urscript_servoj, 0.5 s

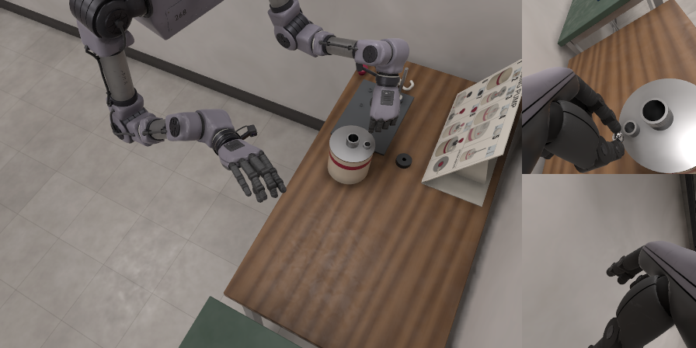R joints -7 9 136 152 36 -158, 524 -238 465, 83 -30 -46, 49 0 87, 96, tips 15 -12 123, 26 105 124, 5 106 125, -16 106 122, -40 102 103. L joints 12 8 100 37 -89 -49, 495 230 205, 0 1 -100, -56 83 1, 2, tips 15 -33 124, 21 -57 126, 5 -44 70, -11 -40 62, -27 -38 56. Torso joints 607. Base. Camera 850 -522 1240, -40 34 -85, 72 69 -7
servoj([-0.1144, 0.1553, 2.3698, 2.6481, 0.6217, -2.7636]) # right
rq_move(0) # right
set_thumb([0.015, -0.012, 0.123]) # right
set_index([0.026, 0.105, 0.124]) # right
set_middle([0.005, 0.106, 0.125]) # right
set_ring([-0.016, 0.106, 0.122]) # right
set_little([-0.040, 0.102, 0.103]) # right
servoj([0.2058, 0.1433, 1.7497, 0.6518, -1.5479, -0.8596]) # left
rq_move(249) # left
set_thumb([0.015, -0.033, 0.124]) # left
set_index([0.021, -0.057, 0.126]) # left
set_middle([0.005, -0.044, 0.070]) # left
set_ring([-0.011, -0.040, 0.062]) # left
set_little([-0.027, -0.038, 0.056]) # left
set_torso([0.607])
set_base([0.000, 0.000, 0.0000])

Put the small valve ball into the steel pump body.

servoj([-0.1136, 0.1591, 2.3697, 2.6516, 0.6234, -2.7619]) # right
servoj([0.2676, 0.1037, 1.7030, 0.6519, -1.6037, -0.9140]) # left
rq_move(254) # left
set_thumb([0.016, -0.036, 0.124]) # left
set_index([0.021, -0.053, 0.125]) # left
set_base([0.000, 0.000, 0.0001])
